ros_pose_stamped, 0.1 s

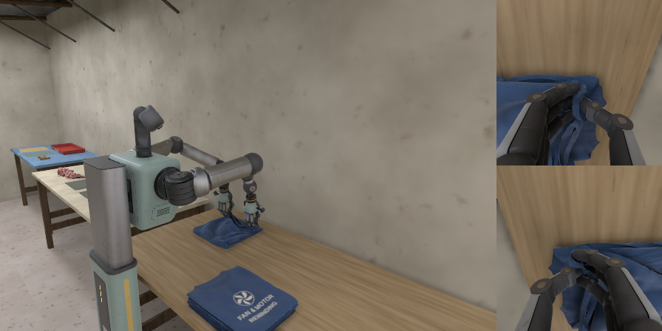R 641 -78 58, 16 0 -99, -99 -2 -16, 0, tips 0 -2 142, 23 0 143, 0 15 148, -23 -1 143. L 642 146 58, 16 -1 -99, 99 -1 16, 4, tips 0 8 142, 23 -8 144, 0 -14 146, -23 -9 144. Base. Camera -540 -1180 804, 69 68 -24, 70 -71 1
right_pose: {position: {x: 0.6414, y: -0.0778, z: 0.0581}, orientation: {x: -0.710, y: 0.700, z: -0.056, w: 0.055}}
right_gripper: {position: 0.0000}
right_thumb: {thumb_x: 0.0000, thumb_y: -0.0025, thumb_z: 0.1422}
right_index: {index_x: 0.0230, index_y: 0.0002, index_z: 0.1433}
right_middle: {middle_x: 0.0000, middle_y: 0.0151, middle_z: 0.1477}
right_ring: {ring_x: -0.0230, ring_y: -0.0006, ring_z: 0.1429}
left_pose: {position: {x: 0.6420, y: 0.1462, z: 0.0583}, orientation: {x: 0.707, y: 0.703, z: 0.054, w: 0.061}}
left_gripper: {position: 0.0040}
left_thumb: {thumb_x: 0.0000, thumb_y: 0.0079, thumb_z: 0.1419}
left_index: {index_x: 0.0230, index_y: -0.0083, index_z: 0.1442}
left_middle: {middle_x: 0.0000, middle_y: -0.0139, middle_z: 0.1461}
left_ring: {ring_x: -0.0230, ring_y: -0.0089, ring_z: 0.1445}
base: {forward: 0.0000, left: 0.0000, turn_left: 0.000}

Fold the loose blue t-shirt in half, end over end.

right_pose: {position: {x: 0.6509, y: -0.0748, z: 0.0497}, orientation: {x: -0.711, y: 0.701, z: -0.035, w: 0.035}}
right_thumb: {thumb_x: 0.0000, thumb_y: 0.0092, thumb_z: 0.1359}
right_index: {index_x: 0.0230, index_y: -0.0006, index_z: 0.1426}
right_middle: {middle_x: 0.0000, middle_y: -0.0002, middle_z: 0.1423}
right_ring: {ring_x: -0.0230, ring_y: -0.0007, ring_z: 0.1430}
left_pose: {position: {x: 0.6509, y: 0.1465, z: 0.0507}, orientation: {x: 0.708, y: 0.704, z: 0.034, w: 0.041}}
left_gripper: {position: 0.0000}
left_thumb: {thumb_x: 0.0000, thumb_y: -0.0034, thumb_z: 0.1361}
left_index: {index_x: 0.0230, index_y: -0.0044, index_z: 0.1426}
left_middle: {middle_x: 0.0000, middle_y: -0.0047, middle_z: 0.1427}
left_ring: {ring_x: -0.0230, ring_y: -0.0053, ring_z: 0.1426}
base: {forward: 0.0000, left: -0.0001, turn_left: 0.000}
